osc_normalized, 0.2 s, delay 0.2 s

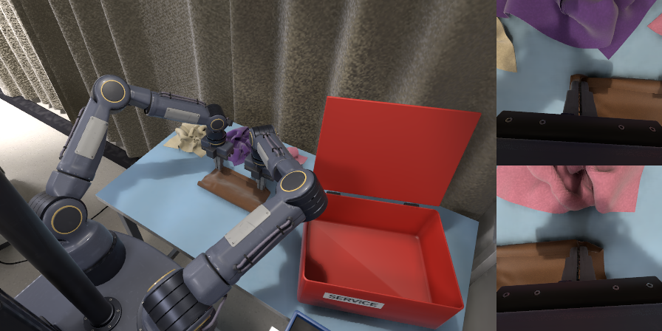R 567 -97 22, 0 -1 -100, 1 -100 1, 2. L 566 87 22, 0 1 -100, 1 -100 -1, 2. Base. Camera -66 -451 868, 59 38 -72, 54 -84 0

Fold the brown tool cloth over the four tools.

[0.000, 0.000, 0.000, 0.000, 0.000, 0.000, 0.99, 0.000, 0.000, 0.000, 0.000, 0.000, 0.000, 0.99, 0.000, 0.000, 0.000]
